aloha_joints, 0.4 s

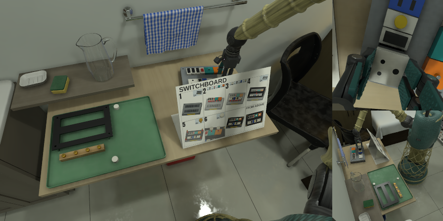R joints 160 42 -34 108 -34 -36 -57, 506 -702 89, -1 1 -100, 60 -80 -1, 46. Torso joints 562. Base. Camera 367 64 800, 31 -47 -82, -83 -55 0
[2.796, 0.726, -0.587, 1.877, -0.595, -0.634, -0.991, 0.41, 0.562, 0.000, 0.000, 0.000]

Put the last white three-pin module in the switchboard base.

[2.791, 0.726, -0.584, 1.877, -0.595, -0.630, -0.988, 0.30, 0.562, 0.000, 0.000, 0.000]
